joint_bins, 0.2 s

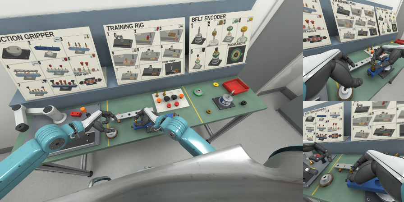R joints -6 15 -31 119 12 -45 57, 368 -7 89, 9 74 -67, 99 -12 0, 0, tips 15 36 124, 16 58 125, 7 45 65. L joints 15 50 -43 120 50 -37 49, 370 98 112, -15 -65 -74, -98 22 0, 27, tips 15 -18 124, 16 -76 125, 6 -43 75. Torso joints 419. Base. Head -14 54. Camera 106 -18 615, 56 -14 -81, -25 -97 0

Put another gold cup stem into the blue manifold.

128 128 128 123 128 132 127 0 128 128 128 128 128 128 128 128 128 128 128 128 128 128 128 128 72 128 128 128 128 128 128 128 128 128 128 128 128 128 128 128
